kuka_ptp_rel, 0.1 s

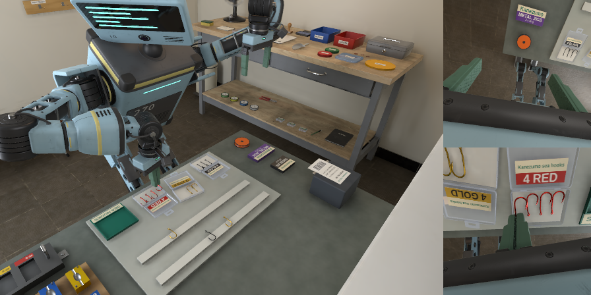R joints 137 54 -106 130 94 -81 64, 404 -219 42, -1 1 -100, 17 -98 -1, 1. L joints 154 45 -80 103 121 -114 66, 429 228 317, 0 0 -100, 0 -100 0, 110. Torso joints 317. Base. Camera 1045 -602 687, -56 60 -57, 72 69 2

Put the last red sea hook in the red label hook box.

R: PTP_REL {A1 0.69, A2 -0.15, A3 -1.17, A4 -0.01, A5 -0.08, A6 0.76, A7 -0.03}
R: GRIP(0.0)
L: PTP_REL {A1 0.08, A2 -0.04, A3 0.03, A4 -0.06, A5 0.04, A6 -0.06, A7 0.01}
